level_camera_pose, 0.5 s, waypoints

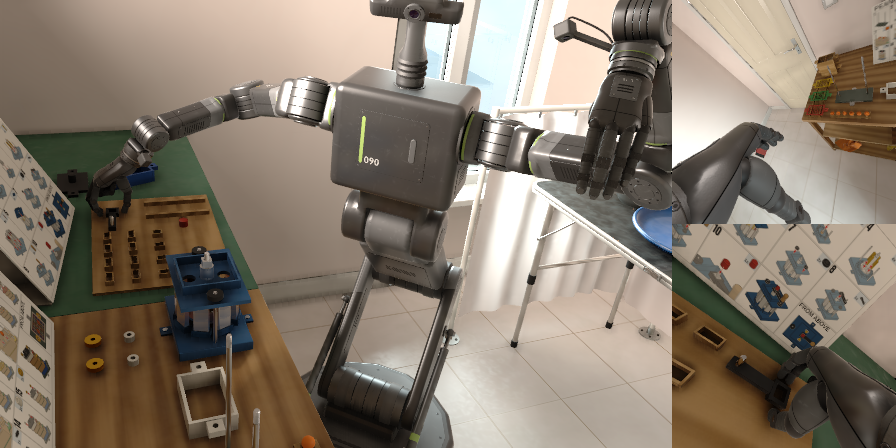R -502 794 1471, 0 100 0, -96 0 -29, 43, tips 15 18 124, 24 75 125, 6 76 125, -10 40 66, -21 39 59. L 388 338 842, 0 100 0, 40 0 91, 96, tips 15 12 123, 21 -106 124, 4 -106 125, -13 -107 122, -28 -104 102. Base. Camera 816, 4 47 88, 100 -8 0
R375698618500600500404500471043t500500500i500500500m500500500r500500500l500500500 L597584460500600500540500591096t500500500i500500500m500500500r500500500l500500500 B500500500

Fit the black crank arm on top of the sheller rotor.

R375699618500600501404500471032t500507500i500495500m500494500
